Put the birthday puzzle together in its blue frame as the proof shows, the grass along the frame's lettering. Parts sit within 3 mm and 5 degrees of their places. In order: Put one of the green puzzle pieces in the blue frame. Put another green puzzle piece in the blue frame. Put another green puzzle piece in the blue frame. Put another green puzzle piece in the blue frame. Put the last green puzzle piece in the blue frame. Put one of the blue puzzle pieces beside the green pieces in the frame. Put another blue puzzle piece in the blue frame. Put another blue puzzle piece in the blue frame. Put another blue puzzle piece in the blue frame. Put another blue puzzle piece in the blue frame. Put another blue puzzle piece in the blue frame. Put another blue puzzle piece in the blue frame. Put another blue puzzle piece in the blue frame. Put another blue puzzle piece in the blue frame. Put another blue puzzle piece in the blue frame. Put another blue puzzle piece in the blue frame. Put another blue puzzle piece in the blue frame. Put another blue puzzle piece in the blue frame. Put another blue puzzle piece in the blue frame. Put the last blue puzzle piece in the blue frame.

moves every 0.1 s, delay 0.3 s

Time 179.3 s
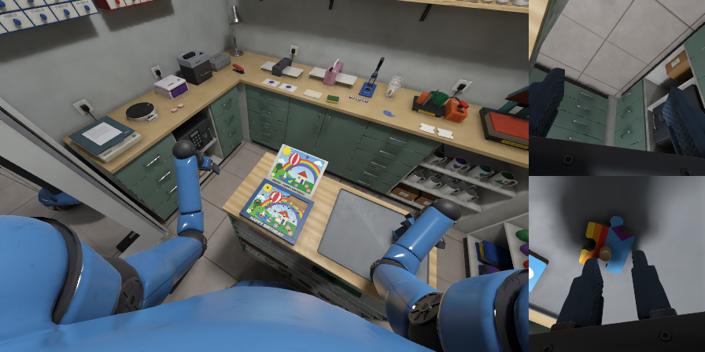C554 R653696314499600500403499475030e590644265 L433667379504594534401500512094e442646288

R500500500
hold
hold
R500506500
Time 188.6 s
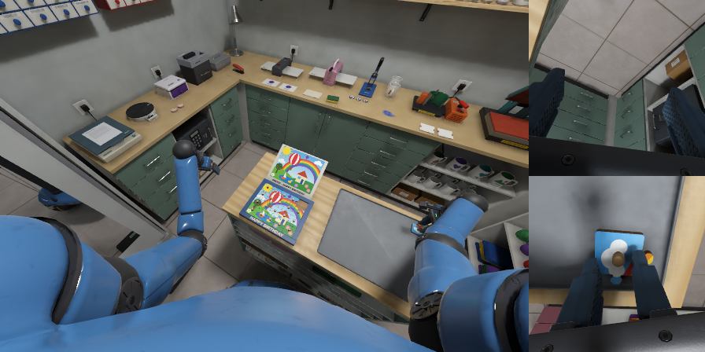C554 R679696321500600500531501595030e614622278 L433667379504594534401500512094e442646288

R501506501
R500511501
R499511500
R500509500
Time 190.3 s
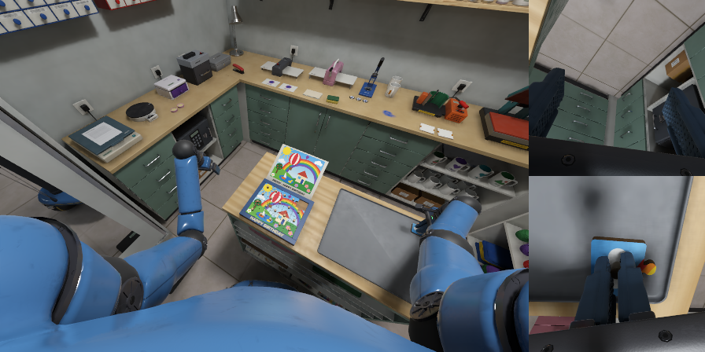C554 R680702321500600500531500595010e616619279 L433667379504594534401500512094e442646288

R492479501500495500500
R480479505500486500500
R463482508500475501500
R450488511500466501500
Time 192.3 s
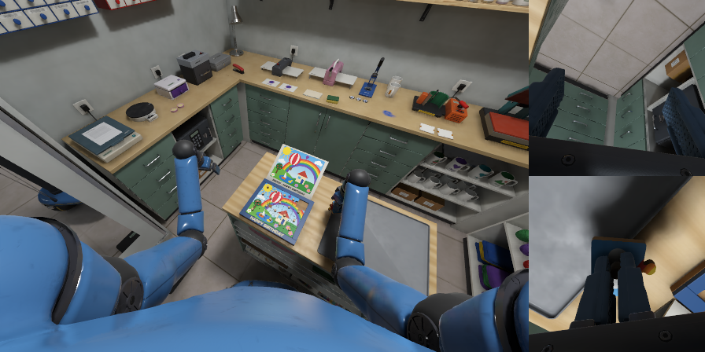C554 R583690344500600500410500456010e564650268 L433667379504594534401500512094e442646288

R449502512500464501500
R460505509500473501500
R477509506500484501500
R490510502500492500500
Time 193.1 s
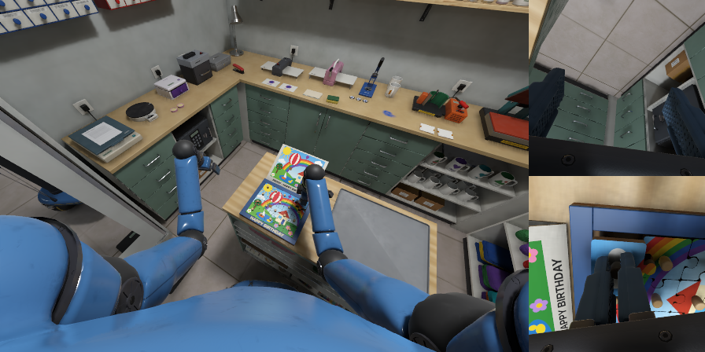C554 R548694352500600500474500403010e554648273 L433667379504594534401500512094e442646288

R500500500
hold
R500501500
R500502500
R500503499
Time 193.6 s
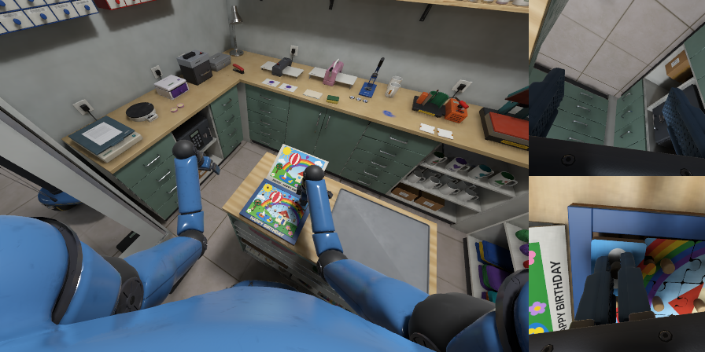C554 R548695352500600500473500404010e554648273 L433667379504594534401500512094e442646288

R500505499
R500506500
R500506500
R500504500
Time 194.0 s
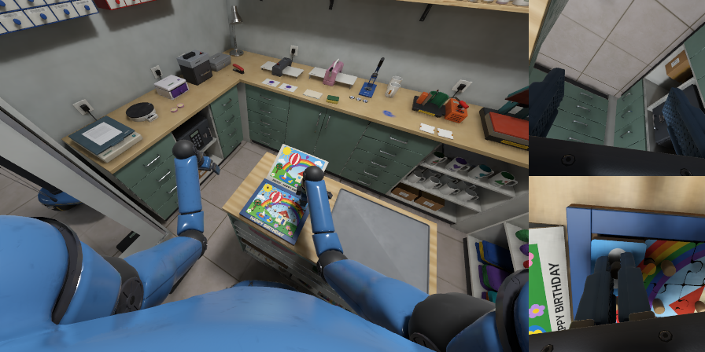C554 R548697352500600500473500404010e553648273 L433667379504594534401500512094e442646288

R500502500
hold
hold
R500500499500500500520
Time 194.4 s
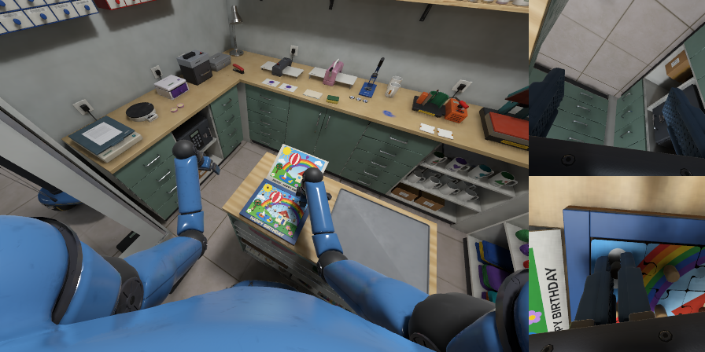C554 R548699352500600500473500404010e553648272 L433667379504594534401500512094e442646288

hold
hold
R500500500
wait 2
R500497500
R500493500
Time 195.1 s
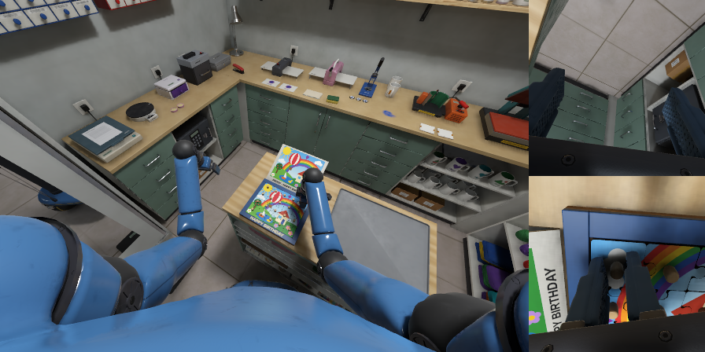C554 R548699351500600500473500404027e554648272 L433667379504594534401500512094e442646288

R501488498501501501500
R501482495501503501500
R502478488502508502500
R503476479504515505500
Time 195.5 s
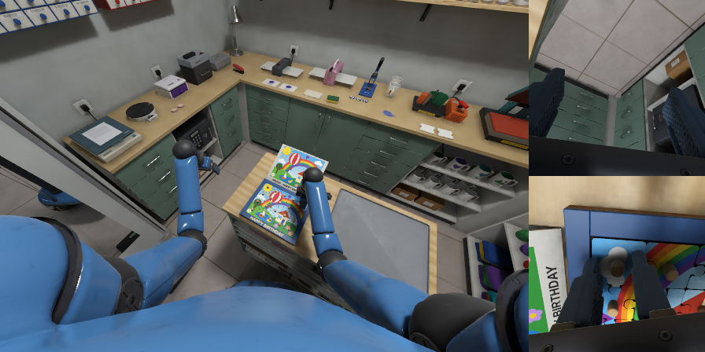C554 R548698352500600500473500404030e553648272 L433667379504594534401500512094e442646288

R505476470506520506500
R506476466506523507500
R506476464506525508500
R507477464507525508500
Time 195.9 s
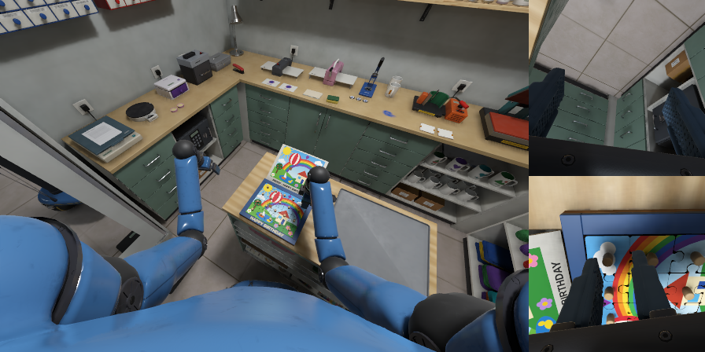C554 R549689346496600504461502408030e555650266 L433667379504594534401500512094e442646288

R507477465507525508500
R507477465506525508500
R507478466506524507500
R506479469506521506500
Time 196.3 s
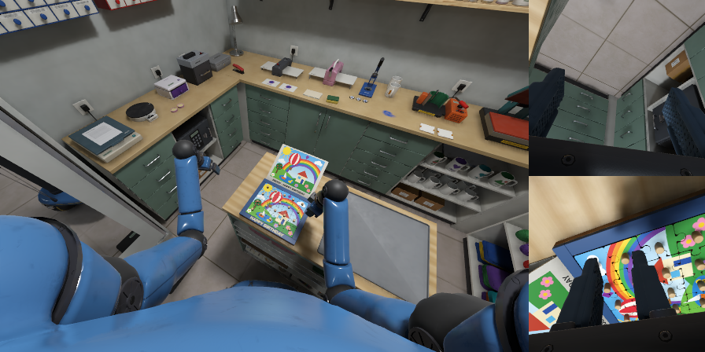C554 R552678331489598518430505428030e556654249 L433667379504594534401500512094e442646288

R505484476504516505500
R503491486502510503500
R502496494501505502500
hold
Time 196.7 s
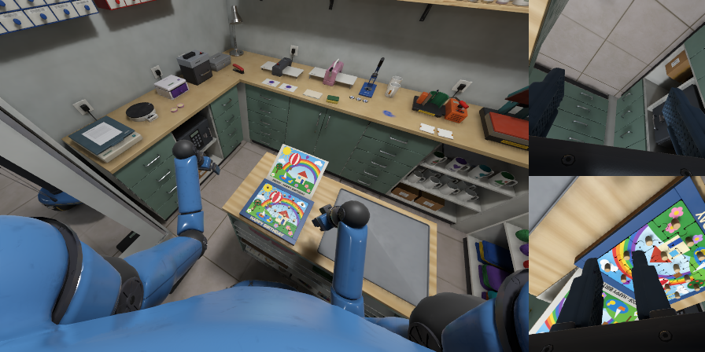C554 R555668317487594532409502458030e555655230 L433667379504594534401500512094e442646288

hold
hold
R500500499
hold
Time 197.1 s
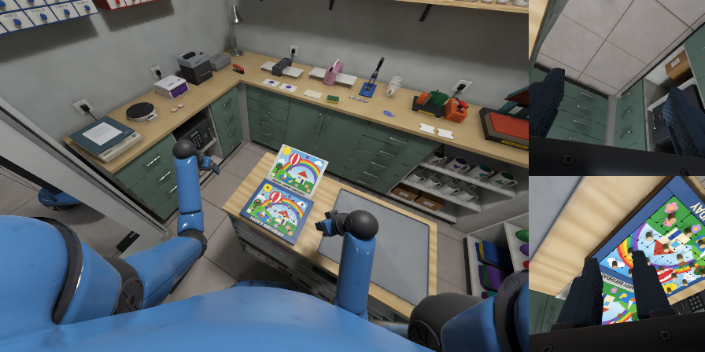C554 R556665313487593535406500467030e554654225 L433667379504594534401500512094e442646288

hold
R500500499
hold
hold
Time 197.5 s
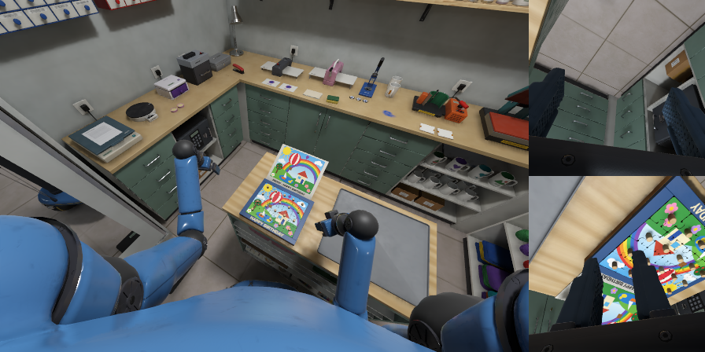C554 R556665313487593535406500467030e554654225 L433667379504594534401500512094e442646288

hold
hold
hold
R500500500
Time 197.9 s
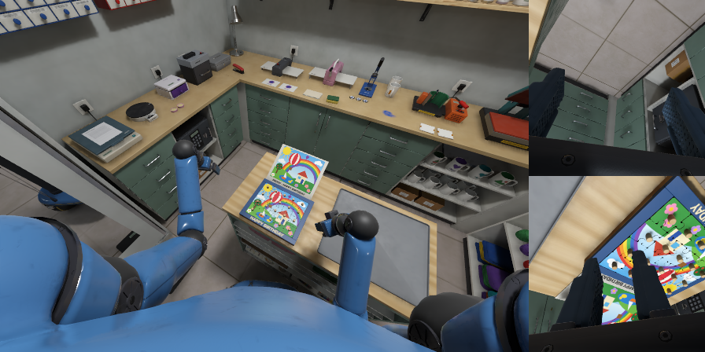C554 R556665312487593535406500467030e554654225 L433667379504594534401500512094e442646288

hold
hold
hold
hold
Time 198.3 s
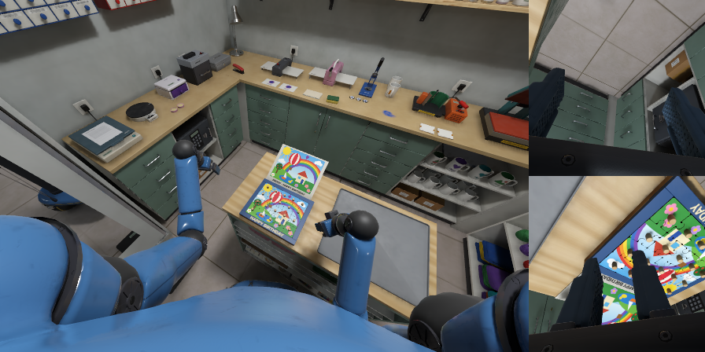C554 R556665312487593535406500467030e554654225 L433667379504594534401500512094e442646288

done
